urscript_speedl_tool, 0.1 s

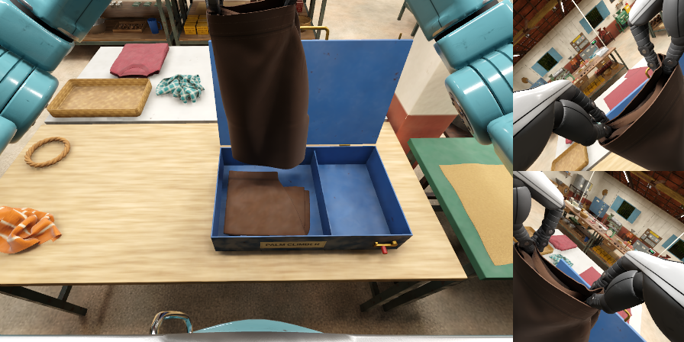R 59 182 560, -23 96 14, -26 -20 94, 0, tips 15 37 125, 21 50 125, 6 50 126. L -78 184 546, 8 98 20, -4 21 -98, 0, tips 16 -36 124, 21 -49 125, 3 -47 122. Base. Head 0 52. Camera 800, 0 79 61, 100 0 0

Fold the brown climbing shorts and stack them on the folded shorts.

speedl(in_tool([-0.012, 0.059, 0.007, 0.04, 0.03, -0.07]), a=5) # right
rq_move(255) # right
set_thumb([0.000, 0.000, 0.000]) # right
set_index([0.000, 0.000, 0.000]) # right
set_middle([0.000, 0.000, 0.000]) # right
speedl(in_tool([-0.008, -0.050, 0.014, -0.01, -0.01, -0.06]), a=5) # left
rq_move(255) # left
set_thumb([0.000, 0.000, 0.000]) # left
set_index([0.000, 0.000, 0.000]) # left
set_middle([0.000, 0.000, 0.000]) # left
set_base([0.000, 0.000, 0.00])
set_head([0.00, 0.00])
